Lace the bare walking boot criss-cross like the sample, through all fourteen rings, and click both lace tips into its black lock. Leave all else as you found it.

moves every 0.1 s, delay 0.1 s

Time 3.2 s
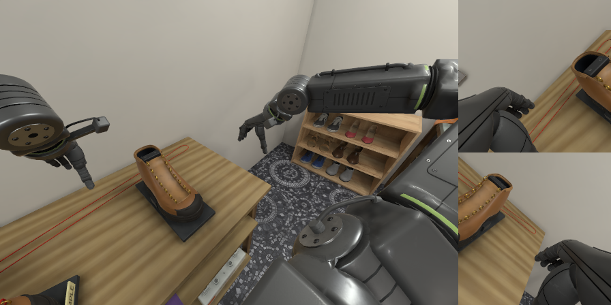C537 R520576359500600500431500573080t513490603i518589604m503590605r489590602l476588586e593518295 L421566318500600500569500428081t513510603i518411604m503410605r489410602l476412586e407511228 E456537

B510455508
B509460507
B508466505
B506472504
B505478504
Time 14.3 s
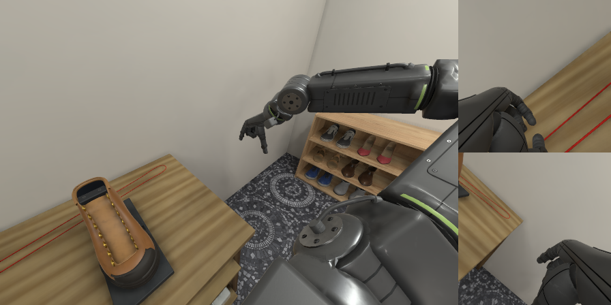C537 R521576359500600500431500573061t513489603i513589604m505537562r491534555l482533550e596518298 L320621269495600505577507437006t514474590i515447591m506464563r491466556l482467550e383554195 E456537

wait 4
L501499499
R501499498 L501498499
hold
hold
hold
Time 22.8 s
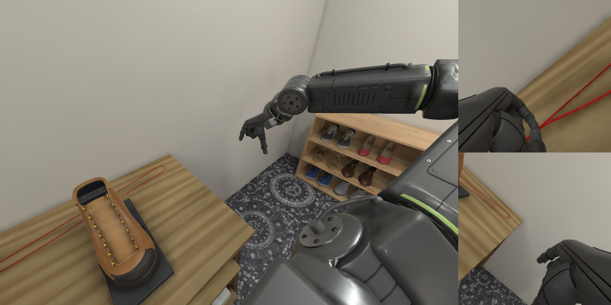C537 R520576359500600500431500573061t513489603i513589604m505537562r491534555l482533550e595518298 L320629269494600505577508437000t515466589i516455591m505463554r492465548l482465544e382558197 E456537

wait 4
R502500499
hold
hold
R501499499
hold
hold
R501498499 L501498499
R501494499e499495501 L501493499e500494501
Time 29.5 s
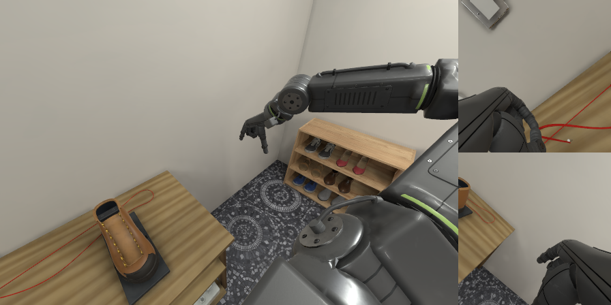C537 R521576359500600500431500573061t513489603i513589604m505537562r491534555l482533550e596518297 L320629269494600505577507437000t515466589i516455591m505463554r492465548l482465544e383557197 E456537

L501499499 E541512
E576522
E606530
E622535
E621534
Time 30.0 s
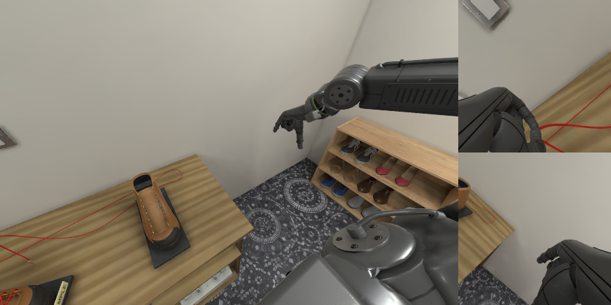C541 R554574350500600500452500588061t513489603i513589604m505537562r491534555l482533550e610517272 L337627314495600506559507420000t515466589i516455591m505463554r492465548l482465544e379556229 E471542

E603529
E570520
hold
hold
hold
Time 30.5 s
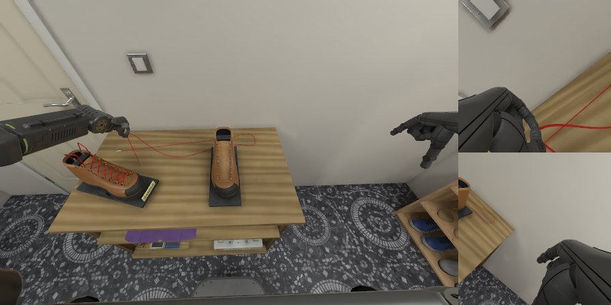C550 R605571312500600500500500600061t513489603i513589604m505537562r491534555l482533550e618514216 L397624384499600507513507401000t515466589i516455591m505463554r492465548l482465544e394553289 E499550

hold
hold
hold
hold
hold
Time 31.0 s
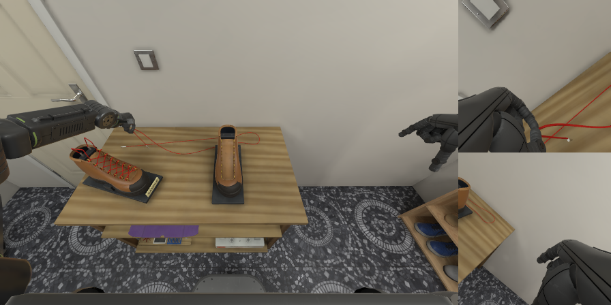C550 R607571310500600500501500600061t513489603i513589604m505537562r491534555l482533550e617514214 L400624385499600507512507401000t515466589i516455591m505463554r492465548l482465544e395552290 E500550

hold
hold
hold
hold
hold
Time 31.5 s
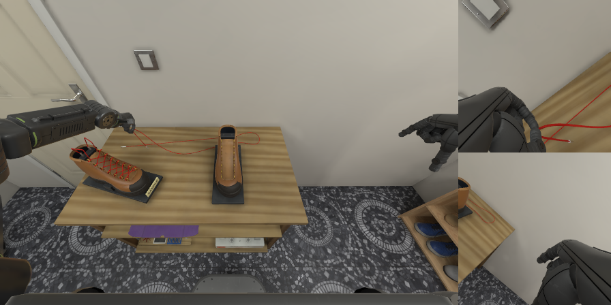C550 R607571310500600500501500600061t513489603i513589604m505537562r491534555l482533550e617514214 L400624385499600507512507401000t515466589i516455591m505463554r492465548l482465544e395552290 E500550

hold
hold
hold
hold
hold
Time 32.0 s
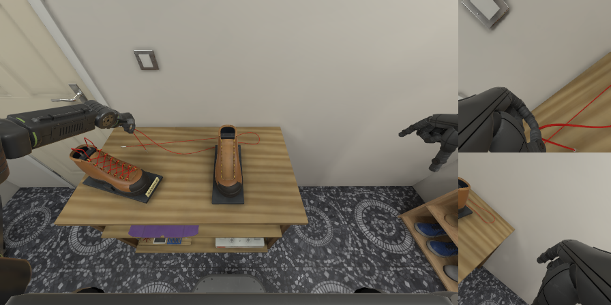C550 R607571310500600500501500600061t513489603i513589604m505537562r491534555l482533550e617514214 L400624385499600507512507401000t515466589i516455591m505463554r492465548l482465544e395552290 E500550

hold
hold
hold
hold
R500501499
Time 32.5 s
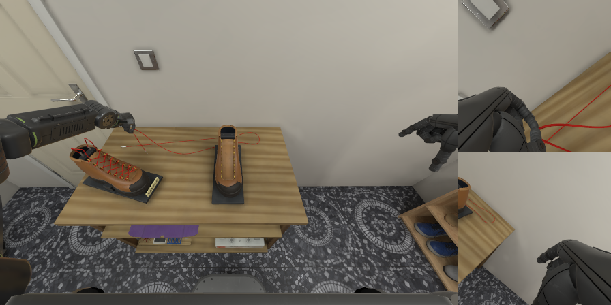C550 R607571310500600500501500600061t513489603i513589604m505537562r491534555l482533550e617514214 L400624385499600507512507401000t515466589i516455591m505463554r492465548l482465544e395552290 E500550

R502504500500499499500
R504511501501498498500e507511504
R506520502501496496500e512520505
R507529504502494494500e516528508
R505537508502492492500e518533512
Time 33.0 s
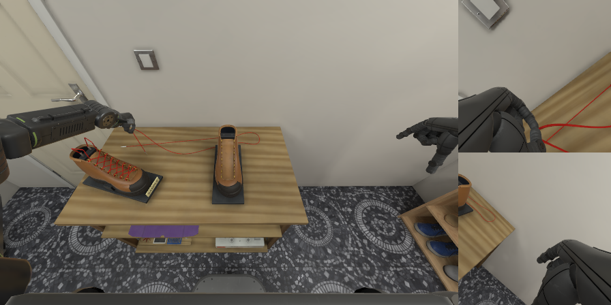C550 R608575311502600500499500600061t513489603i513589604m505537562r491534555l482533550e619517214 L400624385499600507512507401000t515466589i516455591m505463554r492465548l482465544e395552290 E500550

R501543512503489490500e520542516
R493549517504486488500e520548523
R482551523506482486500e518552530
R469551529509478484500e514554539
R455547535512474482500e511554545
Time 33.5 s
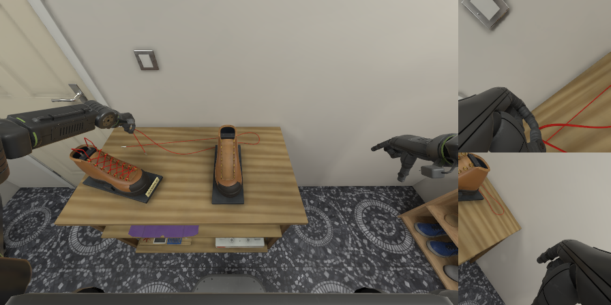C550 R608595317517598507480496598061t513489603i513589604m505537562r491534555l482533550e628535222 L400624385499600507512508401000t515466589i516455591m505463554r492465548l482465544e394553291 E500550

R440541538515470481500
R424531539519466480500e498549559
R411521536523463479500e490542564
R401510531527462479500e483535567
R398502523529464480500e477525569
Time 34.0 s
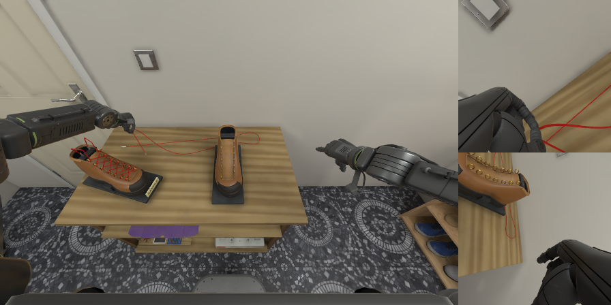C550 R581612336533585541436488576061t513489603i513589604m505537562r491534555l482533550e629558245 L400624385499600507512507401000t515466589i516455591m505463554r492465548l482465544e394552290 E500550

R399495514530466482500e471518567
R402489505531467484500e468510563
R406484494531467486500e465503558
R413483485530468489500e464498552
R422483477528470492500e466493545
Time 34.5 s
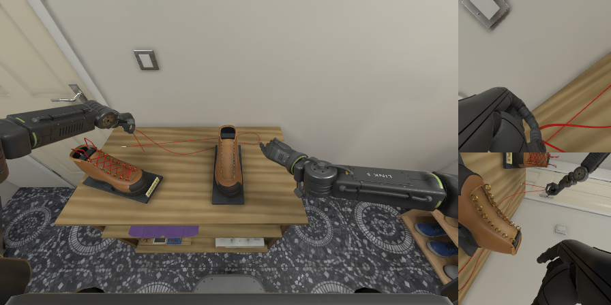C550 R537609344518546587404488526061t513489603i513589604m505537562r491534555l482533550e617565274 L400624385499600507512507401000t515466589i516455591m505463554r492465548l482465544e395552290 E500550

R434485473525473494500e468493537
R447487472522476495500e472493529
R459490474517480496500e477491523
R472493478513485498500e483493516
R483496485508490499500e489495510
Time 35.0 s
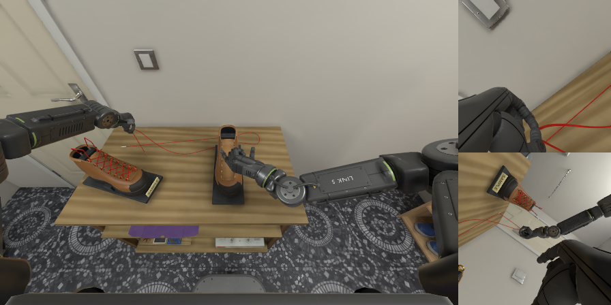C550 R507601334484510598401497484061t513489603i513589604m505537562r491534555l482533550e604562290 L400624385499600507512507401000t515466589i516455591m505463554r492465548l482465544e395552290 E500550

hold
R498499497
hold
hold
hold
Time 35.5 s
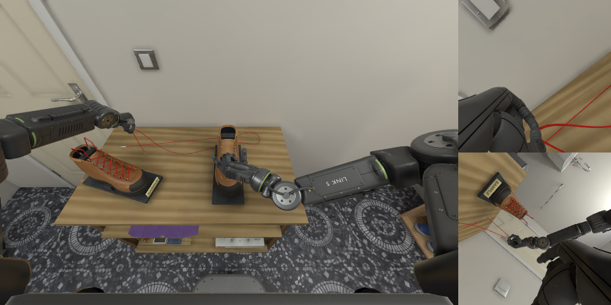C550 R502600331475504597403500475061t513489603i513589604m505537562r491534555l482533550e601561293 L400624385499600507512507401000t515466589i516455591m505463554r492465548l482465544e395552290 E500550

hold
R502499499
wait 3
R498500499t500502501i500494502 L506493495502500498500
R496500498t500507501i500488496 L512487493505500497500
R494500497t500510498i500485491 L516481490507500495500
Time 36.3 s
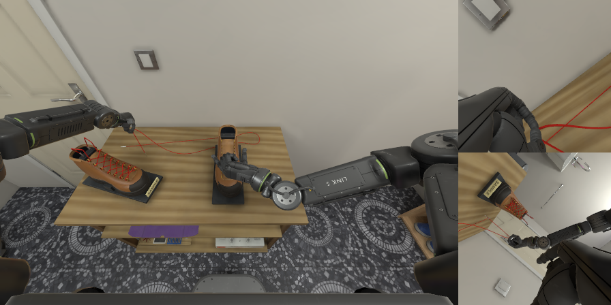C550 R502600331475504597403500475058t513490604i513586605m505537562r491534555l482533550e601561293 L401623385500600509512509401000t515466589i516455591m505463554r492465548l482465544e394552289 E500550

R493499497t500512494i500489487 L519480489507501494500
R493499497i500491490 L521476487508501493500
R493500498i501490495 L524474487509501492500
R494500498i501490498 L527471485511500491500
R493499498t499496490i501489500 L529469484511501491500
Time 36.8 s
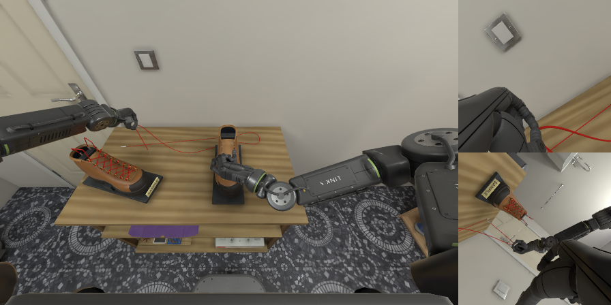C550 R499600330475504597403500475029t513509607i513564592m505537562r491534555l482533550e599562295 L410613380510597521512520403000t515466589i516455591m505463554r492465548l482465544e387549282 E500550

R493499498t499500488i501490500 L530468484512501491500
R492499499t500508491i501495500 L530467484512501490500
R491500500t501510494i501497500 L530467484512501490500
R490500500t501510497 L530468484512501490500
R489500500t501510499e487499508 L530468484512501491500
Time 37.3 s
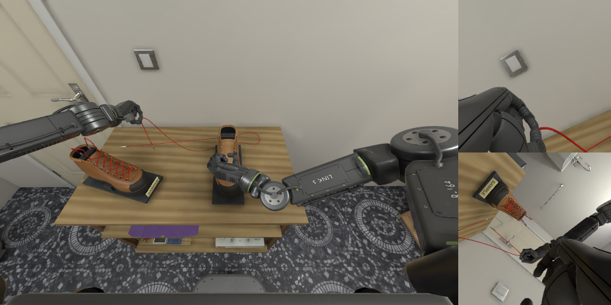C550 R495600331475504597403500475018t514514591i515554592m505537562r491534555l482533550e595563297 L424598374524589538516535408000t515466589i516455591m505463554r492465548l482465544e381551272 E500550

R489499500t501510500 L531470484511501491500
R489499501t500500499i500497499l500500499 L531472484509501492500
R489499501t500499500i500499500l501500500 L532475485508501494500e499499499
R490500501t500502500 L532478485506501496500
R490500501t500503500 L532480485504501498500
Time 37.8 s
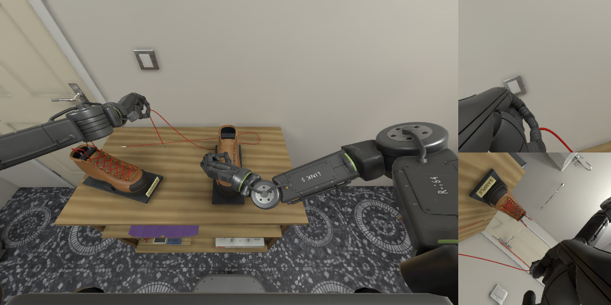C550 R489600331475504597403500475011t514521590i515552591m505537562r491534555l482533550e590563300 L437586368534579551520547414000t515466589i516455591m505463554r492465548l482465544e379553268 E500550

R491500502t500504500 L533483484502501500500
R491499503t500501499i500498499 L533486484501501502500
R492499503t500501500i499501500 L534489485499501504500
R492499504t500501500 L534491485498501505500
R492500504 L535492485497501506500e512489521
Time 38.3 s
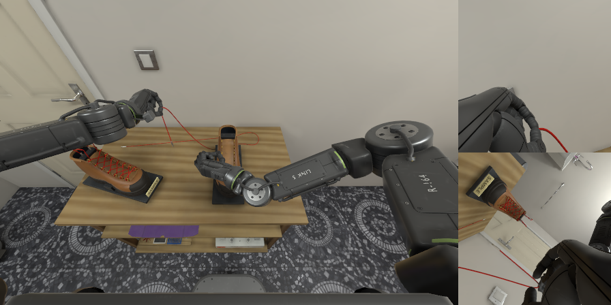C550 R485600333475504597403500475007t514525590i515552591m505537562r491534555l483533550e585564302 L452580361534579552518549414000t515466589i516455591m505463554r492465548l482465544e381551271 E500550

R493500504 L535492485496501506500e514487523
R492499504 L534492485496501506500
R493499504 L534493485496501506500
R493499503 L532493485496501506500
R495499503 L530493486496501506500
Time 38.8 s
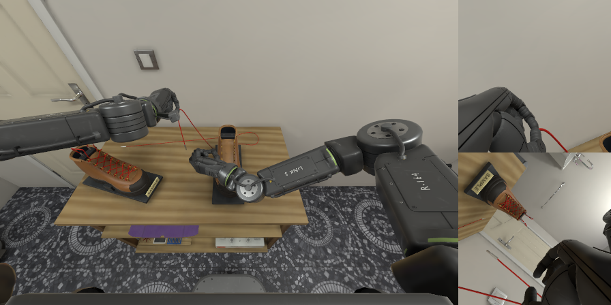C550 R481600336475504597403500475007t514526590i515553592m505537562r491534555l483533550e582564304 L466576355527584547513545412000t515466589i516455591m505463554r492465548l482465544e387547281 E500550

R496499503 L527494487497501505500
R497500504 L524495489498500505500
R498500503e495497502 L520496491498500504500
R498499504 L516496493498500503500
R497499503 L511497494e511491508
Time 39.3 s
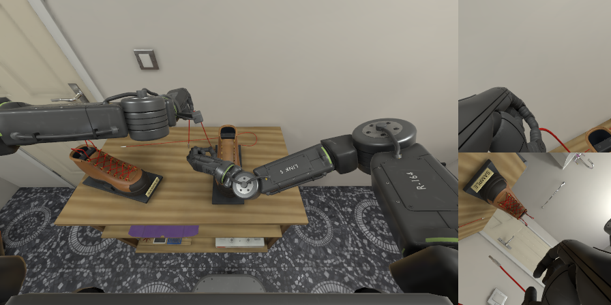C550 R479601338475504597403500475007t514526590i515553592m505537562r491534555l483533550e579564305 L476575350520588543509542410000t515466589i516455591m505463554r492465548l482465544e395543290 E500550

R497499503 L507498496e506490504
R497500502 L504498497
R498499502
R499500502
hold
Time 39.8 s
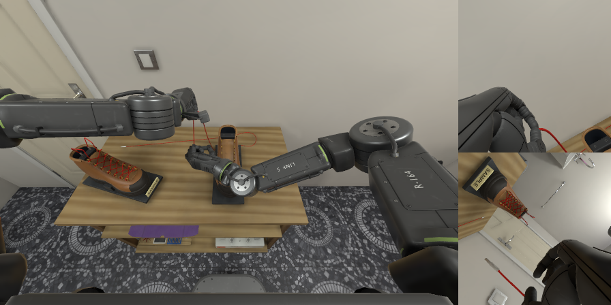C550 R478601339475504597403500475007t514526590i515553592m505537562r491534555l483533550e578564305 L479574349520588542508542409000t515466589i516455591m505463554r492465548l482465544e398540292 E500550

R500500501
L501500499500500501500
R500499500
R500499500
R500499501
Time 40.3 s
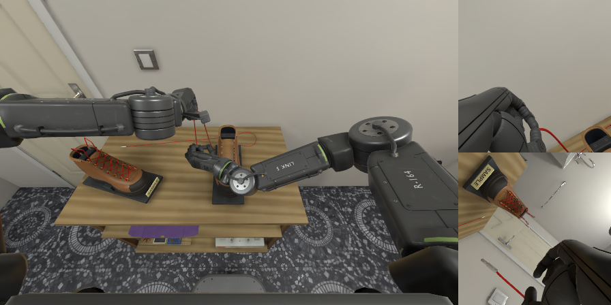C550 R477601340475504597403500475007t514526590i515553592m505537562r491534555l483533550e578564305 L479574349519589542508542409000t515466589i516455591m505463554r492465548l482465544e398540292 E500550

L500499498
hold
hold
hold
hold
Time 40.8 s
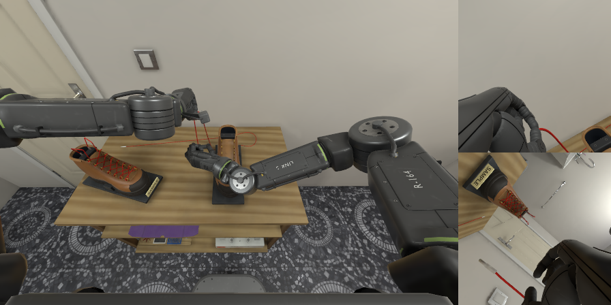C550 R477601341475504597403500475007t514526590i515553592m505537562r491534555l483533550e578564305 L479574349519589542508542409000t515466589i516455591m505463554r492465548l482465544e398540292 E500550

hold
hold
hold
hold
hold
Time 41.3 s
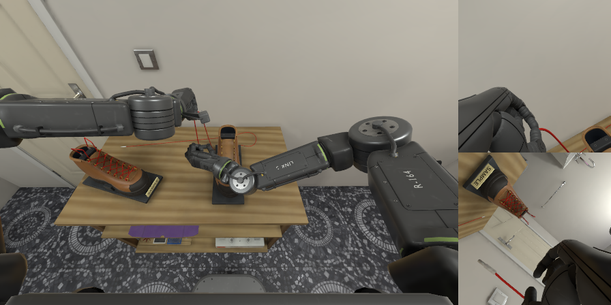C550 R477601341475504597403500475007t514526590i515553592m505537562r491534555l483533550e578564305 L479574349519589542508542409000t515466589i516455591m505463554r492465548l482465544e398540292 E500550

hold
R500502504
R499505510
R497506514
R496506516
R496504515
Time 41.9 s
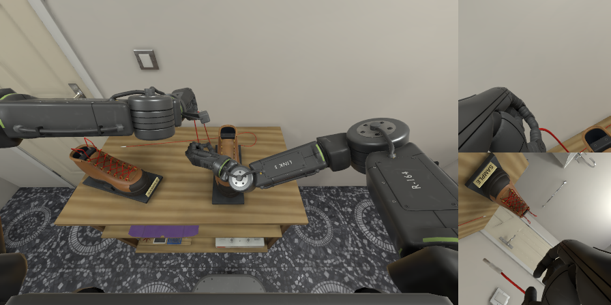C550 R477602344475504597403500475007t514526590i515553592m505537562r491534555l483533550e577565305 L479574349519589542508542409000t515466589i516455591m505463554r492465548l482465544e398540292 E500550

R497502512
R498500508
R499499505e495497502
R500499503e496496502
Re498498501
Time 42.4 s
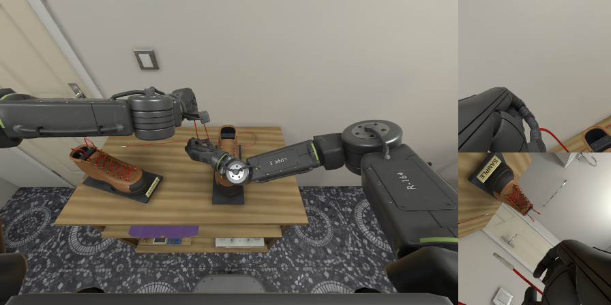C550 R475603349475504597403500475007t514526590i515553592m505537562r491534555l483533550e575566306 L479574348519589542508542409000t515466589i516455591m505463554r492465548l482465544e398540292 E500550

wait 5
L501500498
hold
hold
L501499499
hold
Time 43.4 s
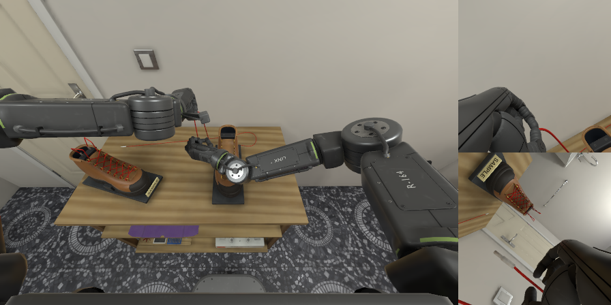C550 R475603350475504597403500475007t514526590i515553592m505537562r491534555l483533550e575565306 L479574348519589542508542409000t515466589i516455591m505463554r492465548l482465544e398540292 E500550

hold
Rt500504500i500495500
hold
Ri501495500
Rt500503500i501495500
Ri501495500
